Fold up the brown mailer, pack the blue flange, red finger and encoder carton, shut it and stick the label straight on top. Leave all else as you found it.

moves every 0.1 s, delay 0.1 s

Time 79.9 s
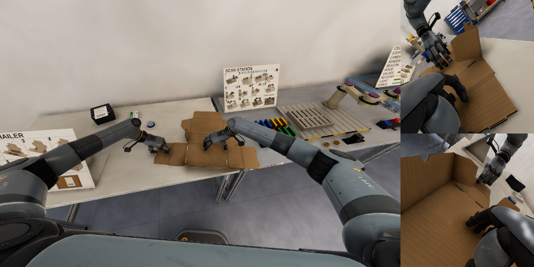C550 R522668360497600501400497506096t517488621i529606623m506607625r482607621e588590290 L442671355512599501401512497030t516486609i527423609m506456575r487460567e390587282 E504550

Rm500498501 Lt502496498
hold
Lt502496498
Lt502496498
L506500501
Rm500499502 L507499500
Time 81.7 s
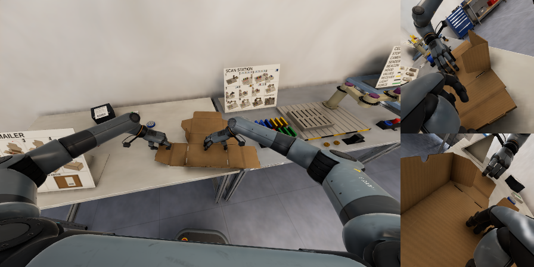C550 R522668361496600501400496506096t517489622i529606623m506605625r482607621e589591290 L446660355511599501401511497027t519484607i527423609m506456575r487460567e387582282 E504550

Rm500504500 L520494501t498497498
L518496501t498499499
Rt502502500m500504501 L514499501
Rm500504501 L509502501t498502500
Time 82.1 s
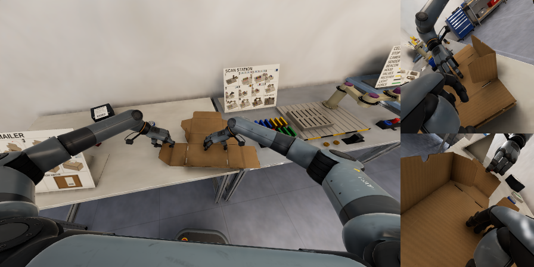C550 R522668361496600501400496506096t517491622i529606623m506607624r482607621e588590291 L452654354511599501401511497024t518480606i527423609m506456575r487460567e387580283 E504550

L505503502t498503501
R499514499 L502505502t498503501
Lt498503501
hold
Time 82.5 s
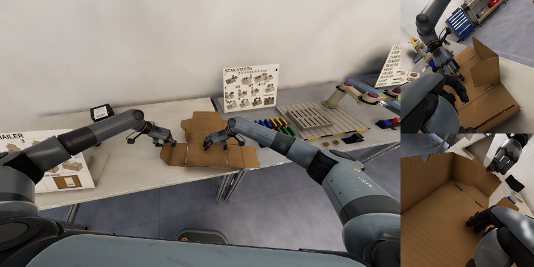C550 R522668361496600501400496506096t517491622i529606623m506607625r482607621e588590291 L453653354512599501401512497026t518482607i527423609m506456575r487460567e387580282 E504550

Rt502501501 Lt498502500
hold
Lt498501500
Rt503501500
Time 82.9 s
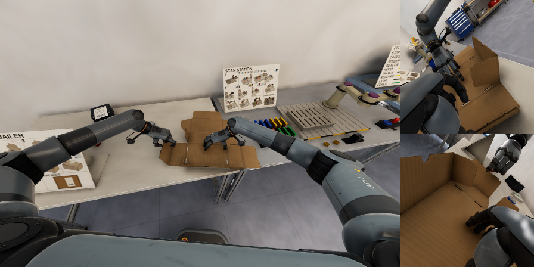C550 R522668361496600501400496506096t517490622i529606623m506606625r482607621e588591291 L453653354512599501401512497028t517485608i527423609m506456575r487460567e387580282 E504550

R500514499 L500507503e500499501
Rm500505500 L494510503
L485515503500500497500t499499500
L474521503500499496500
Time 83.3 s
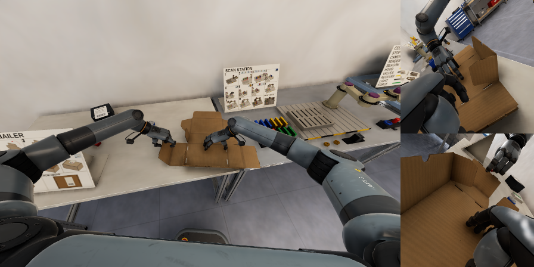C550 R522667361496600501400496506096t517491622i529606623m506607625r482607621e588590291 L451654354511599501401511497029t517486608i527423609m506456575r487460567e386579283 E504550

L472526502500499495500
L478529502500499493500t500499500
Rm500504500 L492527502500499493500t501500500
L507521502500500495500
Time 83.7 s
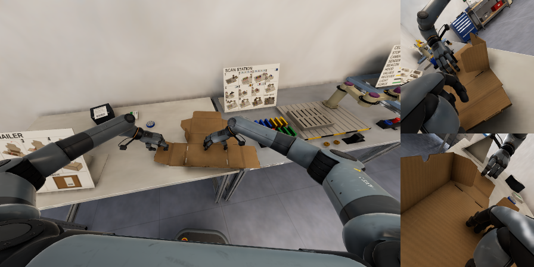C550 R522667360496600501400496506096t518491622i529606623m506607625r482607621e588590290 L441664353519598501402519496028t516485608i527423609m506456575r487460567e387585279 E504550

L517511501t501500500
L520500501
L517490501501500501500e497492501
L512482501e493486501
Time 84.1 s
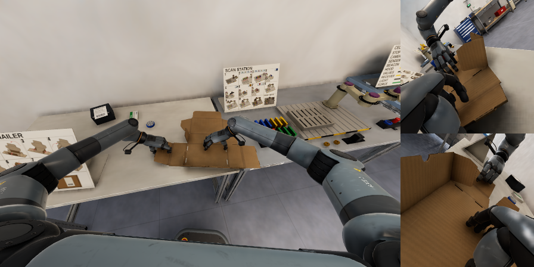C550 R522667360496600501400496506096t518491622i529606623m506608624r482607621e588590290 L447668353524597501403524496028t517485608i527423609m506456575r487460567e390589280 E504550

L507480502501500502500
L505485502501500502500
L503491502
Rt501501501
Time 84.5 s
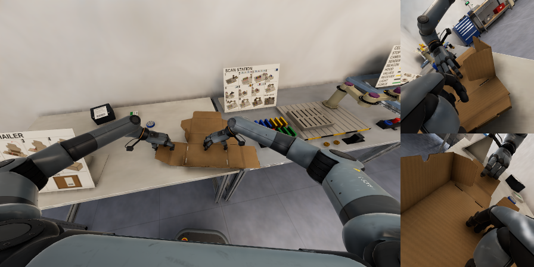C550 R522668360496600501400496506096t518491622i529606623m506608624r482607621e588590290 L451660353521598504402521497028t517485608i527423609m506456575r487460567e387584280 E504550

Rm500503501
hold
L500502502500500500500
hold
